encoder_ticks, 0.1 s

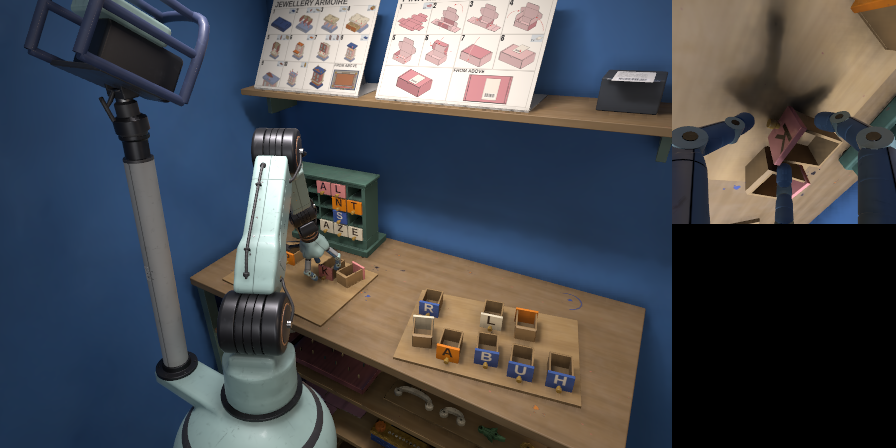R joints -29 39 102 -33 22 61, 511 246 54, 31 -1 -95, 95 -4 31, 71, tips 0 -43 146, 38 22 147, -38 22 146. Torso joints 307. Base. Camera -458 -532 871, 71 52 -47, 56 -82 -6
1717,2494,3207,1673,2298,2737,71,0,-43,146,38,22,147,-38,22,146,307,0,0,2048

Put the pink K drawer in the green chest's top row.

1717,2506,3206,1657,2287,2754,71,0,-43,146,38,22,147,-38,22,146,307,0,0,2048
